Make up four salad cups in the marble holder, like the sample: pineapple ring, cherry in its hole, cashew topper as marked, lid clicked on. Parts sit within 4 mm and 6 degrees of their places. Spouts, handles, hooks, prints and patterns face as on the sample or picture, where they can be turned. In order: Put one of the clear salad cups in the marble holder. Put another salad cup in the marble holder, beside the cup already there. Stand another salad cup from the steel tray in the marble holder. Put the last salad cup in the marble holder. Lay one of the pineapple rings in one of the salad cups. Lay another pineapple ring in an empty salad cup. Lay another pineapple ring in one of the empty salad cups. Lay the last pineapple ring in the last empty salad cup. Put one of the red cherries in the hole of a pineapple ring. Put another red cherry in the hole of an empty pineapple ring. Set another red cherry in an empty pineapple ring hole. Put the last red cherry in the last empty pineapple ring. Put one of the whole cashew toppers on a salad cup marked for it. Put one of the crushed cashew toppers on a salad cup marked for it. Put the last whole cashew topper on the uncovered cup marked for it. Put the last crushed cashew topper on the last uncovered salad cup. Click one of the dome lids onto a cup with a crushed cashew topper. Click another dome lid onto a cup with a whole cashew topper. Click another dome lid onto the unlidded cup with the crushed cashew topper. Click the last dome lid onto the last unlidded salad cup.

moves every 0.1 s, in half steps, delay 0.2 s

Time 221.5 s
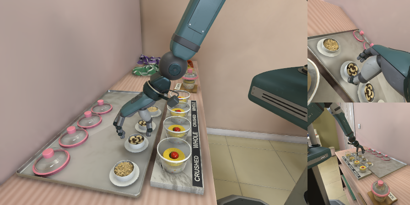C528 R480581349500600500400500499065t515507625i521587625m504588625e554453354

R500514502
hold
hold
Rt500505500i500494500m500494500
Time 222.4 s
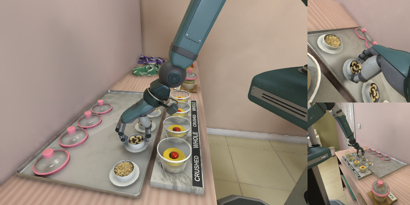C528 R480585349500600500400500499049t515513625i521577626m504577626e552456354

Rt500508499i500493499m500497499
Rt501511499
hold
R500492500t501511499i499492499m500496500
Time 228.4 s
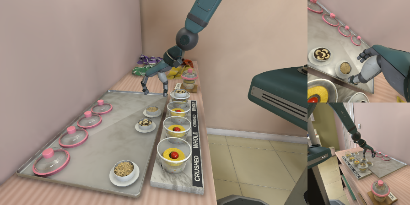C528 R495571399501600500407501536065t515507625i521587625m504587625e566446375

R500518498500500502500
hold
R500502500
hold
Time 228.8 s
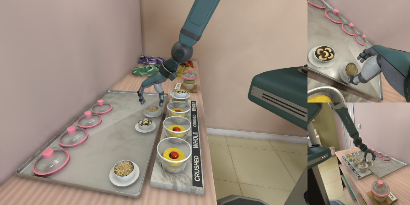C528 R493578398500600500406500535065t515507625i521587625m504587625e562449376

hold
R502514500
R502528500
R500532500
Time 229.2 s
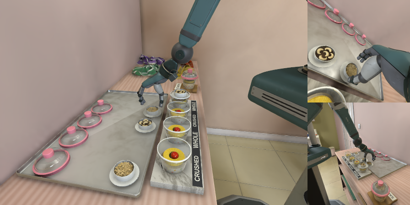C528 R493579398500600500406500535065t515507625i521587625m504587625e561450376

R500526500
R502514500
hold
hold
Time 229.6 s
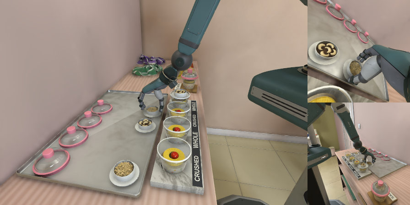C528 R493585398500600500406500535065t515507625i521587625m504587625e558453377

Rt500506500i500494500m500494500
R500500500t500512500i500488500m500488500
Ri500488500m500488500
Rt500506500i500494500m500497500
Rt500502499i499500499
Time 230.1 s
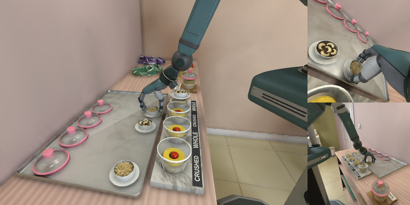C528 R493585398500600500406500535050t515514625i521579626m504579626e558453377

Rt501507499i499498499m501500499
Rt501510499i500495499m501497499
R500492500t500509499
R500482500t500510499i500492500m500495499
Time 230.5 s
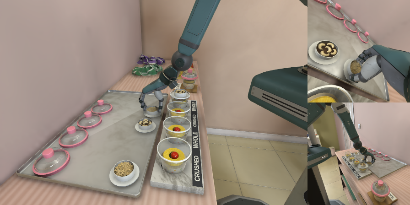C528 R493585398500600500406500535049t515515624i521578625m504579625e558454377

R500472500m500494499
R500466500
R500470500m500495499
R500476500
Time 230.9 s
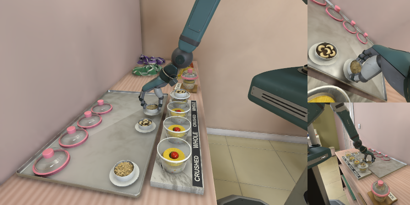C528 R493581398500600500406500535047t515515624i522577626m504578625e561450376

R500486500
hold
hold
R504480499
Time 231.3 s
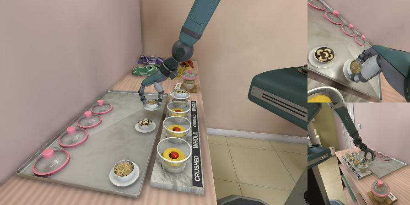C528 R493576398500600500406500535047t515515624i522577626m504578625e563448375

R509458494
R529444480500498500500
R550440464500496500500
R571452453500494500500
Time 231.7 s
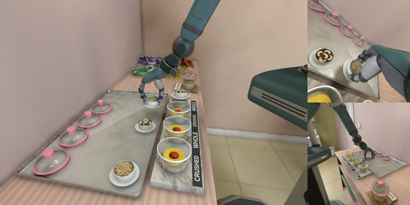C528 R495570397500600500406500535047t515515624i522577626m504578625e569442373

R579470445500494498500
R578484447500494498500
R567496453500494498500
R545512467
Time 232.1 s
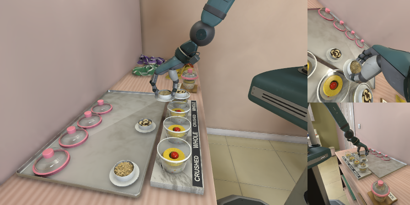C528 R510561386500600500405500531047t515515624i522577626m504578625e584433366

R523526482500498500500
R507532493
R502528498
R502524498500500498500
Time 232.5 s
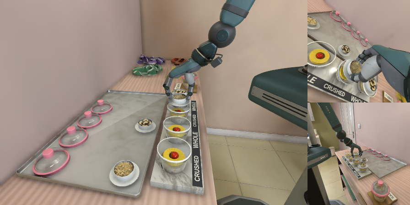C528 R519565380500600500404500528047t515515624i522577626m504578625e583433365

R500520498
R500512500500500500500
hold
hold
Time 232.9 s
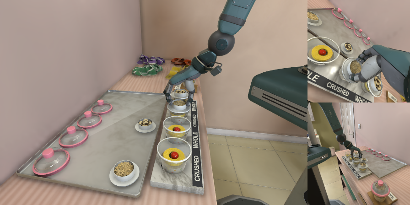C528 R519570380500600500404500528047t515515624i522577626m504578625e579435366

R500500500
Rt501508499i500495499m500497499
Rt500503500i500498500m500499500
Rt500499500i500501500m500501500
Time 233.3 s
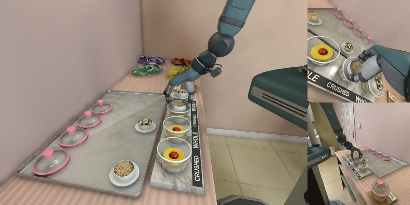C528 R519570380500600500404500528049t515514625i522578626m504578625e579435366

Rt500497500i500503500m500503500
Rt500495500i500505500m500505500
Rt500495500i500507500m500506500
Rt500497500i500504500m500503500
Rt500499500
R500498500i499500500
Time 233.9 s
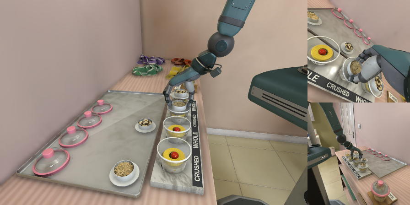C528 R519570380500600500404500528060t515509625i522584626m504584625e579435366

R500482500t500501500
R496464499t500498500i500503500m500503500
R477462494500496500500
R453470490500494500500
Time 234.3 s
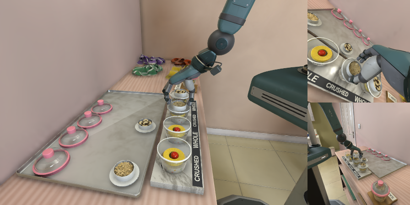C528 R518566380500600500404500528061t515509625i521585626m504585625e582433365

R426486483500492500500
R406502476500490500500
R400518476500488500500
R406534476500490500500
